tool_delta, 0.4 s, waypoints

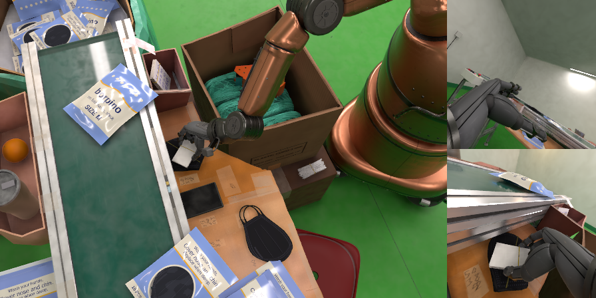R -103 1068 485, -37 87 -32, -66 -1 75, 29, tips 13 9 104, 12 63 105, 5 38 53, -8 36 47. L 592 876 209, -98 -5 20, 17 36 92, 81, tips 13 10 103, 18 -89 104, 3 -89 105, -11 -90 102. Camera 1731, 0 91 41, 100 0 0

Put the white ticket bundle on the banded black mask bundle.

R507508506500500500485t501521496i502480495m500500500r500500500 L500500500
